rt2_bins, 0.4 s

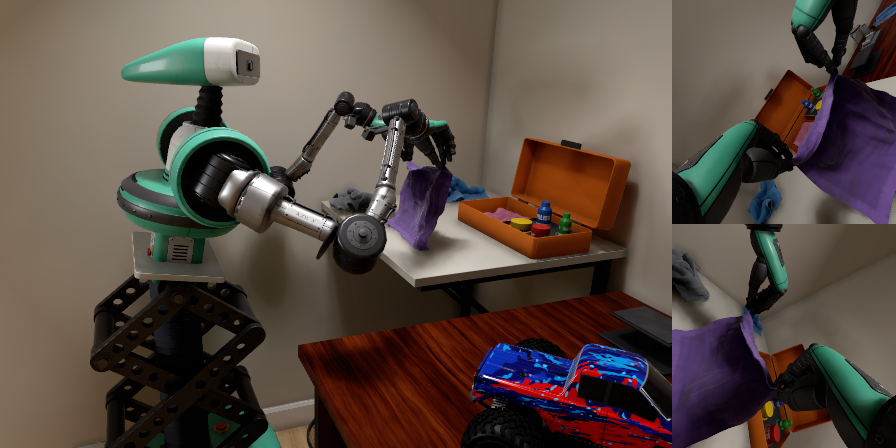R 613 -109 223, 54 -1 -84, 57 74 36, 0, tips 14 38 126, 21 52 126, 4 48 124, -13 47 122, -27 49 109. L 619 81 200, 43 0 -90, -78 51 -37, 0, tips 16 -45 125, 21 -59 126, 4 -47 125, -13 -47 121, -28 -49 109. Base. Camera -102 -1298 498, 33 89 -31, 94 -35 1

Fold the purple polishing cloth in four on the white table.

0 145 128 129 128 129 128 255 128 128 128 128 128 128 128 128 128 128 128 128 128 128 128 144 127 126 127 130 128 255 128 128 128 128 128 128 128 128 128 128 128 128 128 128 128 128 128 128
